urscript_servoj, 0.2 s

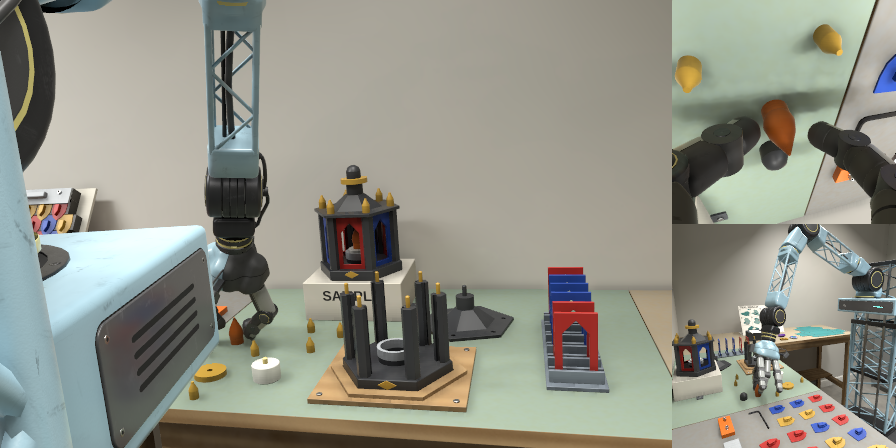R joints 10 59 17 96 -18 4 -65, 847 89 39, 37 21 -91, 15 95 28, 36, tips 0 -31 176, 30 125 157, 0 29 178, -30 125 157. Torso joints 676. Camera -205 -253 423, 97 13 -20, 12 -99 -8
servoj([0.1741, 1.0368, 0.2991, 1.6821, -0.3075, 0.0721, -1.1333])
rq_move(194)
set_thumb([0.000, -0.031, 0.176])
set_index([0.030, 0.125, 0.157])
set_middle([0.000, 0.029, 0.178])
set_ring([-0.030, 0.125, 0.157])
set_torso([0.676])

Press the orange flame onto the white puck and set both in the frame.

servoj([0.1706, 1.0486, 0.2944, 1.6771, -0.3091, 0.0617, -1.1322])
rq_move(209)
set_thumb([0.000, -0.026, 0.176])
set_middle([0.000, 0.025, 0.178])
set_ring([-0.030, 0.124, 0.157])
